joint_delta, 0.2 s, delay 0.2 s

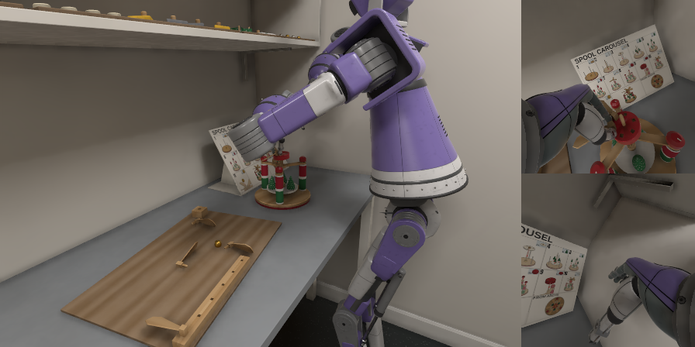R joints -53 142 44 135 48 -107 148, 411 -258 281, 27 -32 -91, 59 -69 42, 96, tips 15 -12 123, 21 106 124, 4 106 125, -13 107 122. L joints 66 35 -75 128 28 -81 85, 388 -9 203, -3 -27 -96, -100 9 0, 6, tips 15 -32 124, 16 -61 126, 7 -45 63, -10 -44 55. Torso joints 520. Base. Camera -171 945 501, 52 -79 -33, -84 -54 -4

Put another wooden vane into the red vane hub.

R499501500499500500500500t500500500i500500500r500500500 L537493537525557451497502t500501500i499499500m499501506r500502507 B500500500
